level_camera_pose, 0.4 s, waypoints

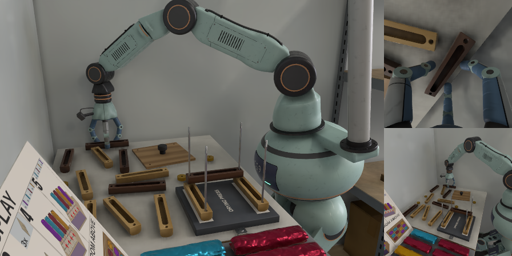R -311 422 1152, 1 100 0, -26 0 97, 56, tips 0 -36 147, 31 18 147, -31 18 147. Base. Camera 444, 0 31 95, 100 0 0
R422606538501600500474500597056t500500500i500500500m500500500 B500500500

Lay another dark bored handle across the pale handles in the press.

R422605538501600500474500597032t500513500i490495500m510494500
